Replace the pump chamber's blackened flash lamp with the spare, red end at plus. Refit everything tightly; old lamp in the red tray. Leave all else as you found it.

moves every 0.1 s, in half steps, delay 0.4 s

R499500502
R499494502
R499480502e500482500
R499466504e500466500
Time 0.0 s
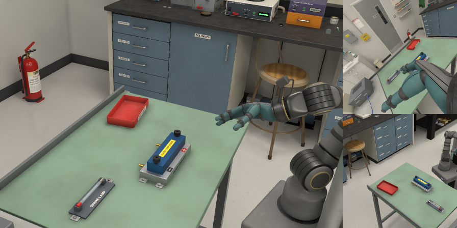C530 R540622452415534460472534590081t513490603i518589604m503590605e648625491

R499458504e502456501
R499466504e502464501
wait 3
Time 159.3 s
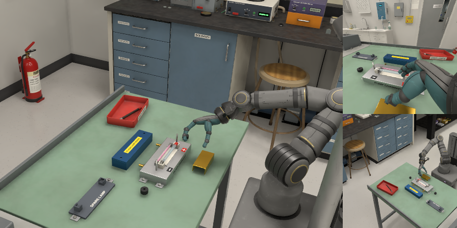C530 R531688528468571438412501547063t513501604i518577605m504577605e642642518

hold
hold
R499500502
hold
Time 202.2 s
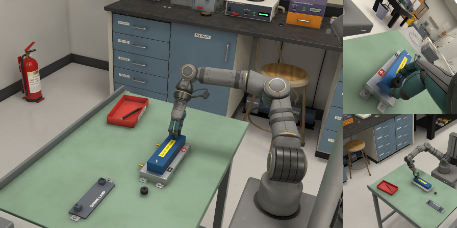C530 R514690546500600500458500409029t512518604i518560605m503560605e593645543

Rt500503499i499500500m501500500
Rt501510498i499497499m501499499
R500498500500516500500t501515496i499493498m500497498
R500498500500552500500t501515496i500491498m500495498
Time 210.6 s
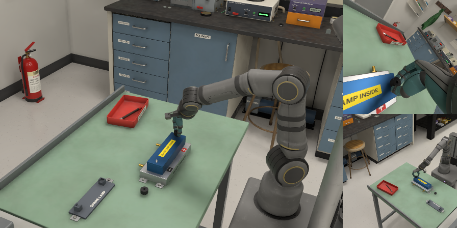C530 R515690546500600499489501599017t512523604i518554605m503551604e584612488

R500502500500624500500
R500500500500586500500t504510498i500494499
R500500500498548499500t501502500i500499500m500499500
R500500500498520499500t501499500i500501500m500501500
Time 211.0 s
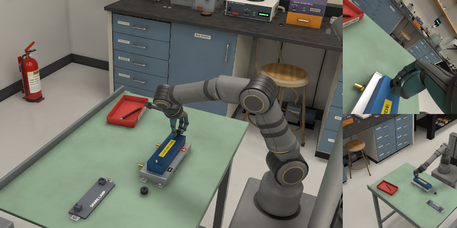C530 R515690546500600500571500571017t511522604i517553605m503551604e562620486

R500500500498500499500t501498500i500501500m500502500
R498498499500480500500t501498500i500502500m500503500
R500498500500454500500t501498500i500503500m500503500
R500498500499426502500t501496500i500506500m500507500
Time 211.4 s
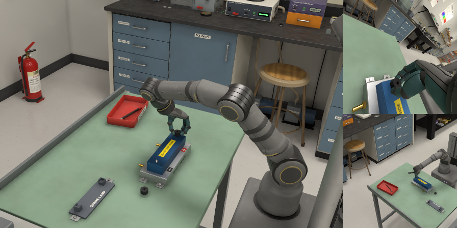C530 R515690546500600501598500522018t510522604i518553605m503551604e551629491

R500498500499390502500t501498500
R499498502500364500500t501500500m500505501
R499498502500346500500t501501500i500502500
R499498502500340500500t501501500
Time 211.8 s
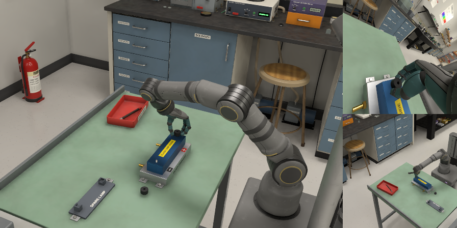C530 R515691546500600500596500528023t511519604i518555605m503554604e552628490

R498500499500338500500
R499500497500344500500
R499500497500356500500
R498500499500370500500
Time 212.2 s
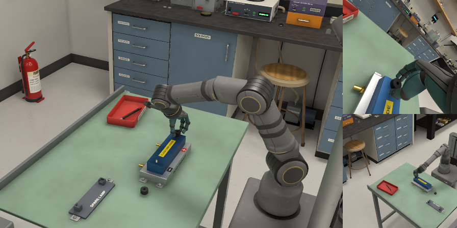C530 R515691546500600500559500581030t512517604i518560605m503560605e566618486

R499500502501382503500
R497498503501392503500e552502529
R499496504503398503500
R497494503502396501500e554514580
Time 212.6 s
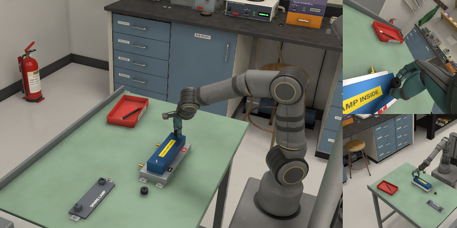C530 R515691546501600499476501597031t512518604i518561605m503560605e587611489

R499496504502384501500
R499502502500368500500
R499510502500354500500
R499514502501344498500
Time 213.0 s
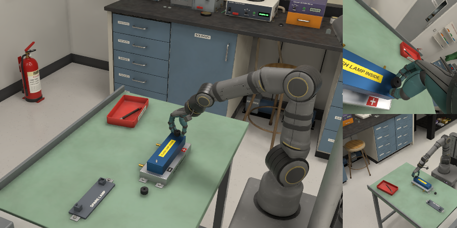C530 R514690545500600499424501565030t512518604i518561605m503560605e596611492

R499510502501340498500
R500508500500338500500
R500506500500338500500
R500506500498342499500t501503500i500497500m501497500e373584560
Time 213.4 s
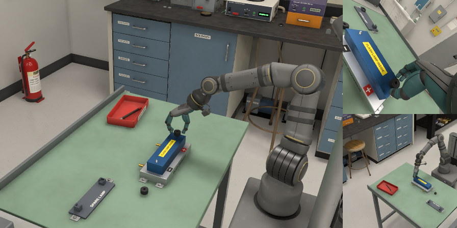C530 R514689546500600500400500503030t512518604i518561605m503560605e608620515

R501502498498362499500t501505500i500495500m501495500
R501500498498390499500i500495500m500494500
R501498498500430500500t500504500i500495500m500494500
Rt500504500i500495500m500494500
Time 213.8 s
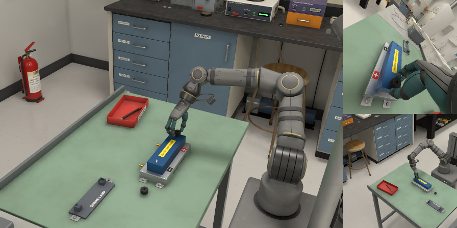C530 R514690546500600501426500433030t512518604i518561605m503560605e602640539

Rt500499500i500499500m500494500
Rt500503499i500497499m500499499
Rt500510497i500493498m500498498
Rt500513497i500492498m500497498
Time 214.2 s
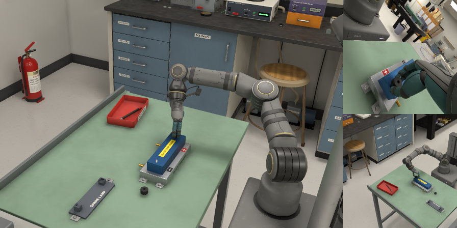C530 R514691546500600499495499400021t513522604i518557606m503555606e585648543

R500498500500522500500i499491498m500496498
R500498500500558500500t501512497i499491497
R502498501500600500500t501513497i499490497m501495498e591454485
R500496500500632500500
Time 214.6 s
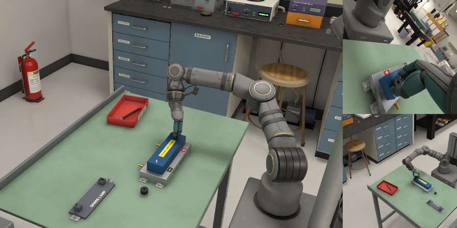C530 R514691545500600500500500400019t513523604i518555605m503553605e583649543

R500496500500652500500t501514496
R499496502500660500500t502516495i499489497m500494498
R499498502499662502500t502518494i499488496m500493497
R499496502499662502500t502519494i499487496
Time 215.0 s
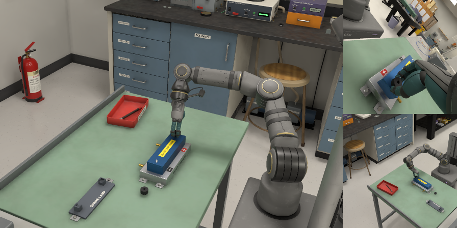C530 R514691545500600500468500405018t513523604i518555605m503553605e590646543

R501498503499656502500
R501496503499642502500
R501498503499628502500e429428330
R501500503499618502500
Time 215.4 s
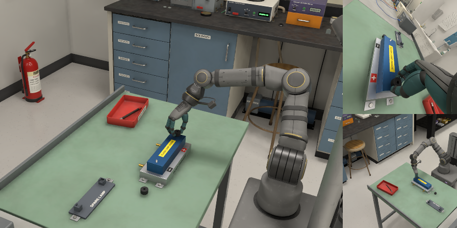C530 R514690546501600501407501463017t513524604i518555606m503553605e607631531

R501504503498610499500
R501504503498606499500
R501502503500614500500
R501502503502626501500
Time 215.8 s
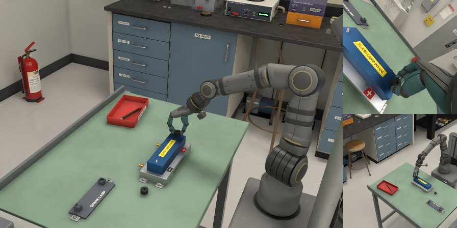C530 R514690545500600500408500539017t513524604i518555606m503553605e603614503

R501500504502642501500
R501500504504652501500
R501500503502660501500
R503500503503662499500
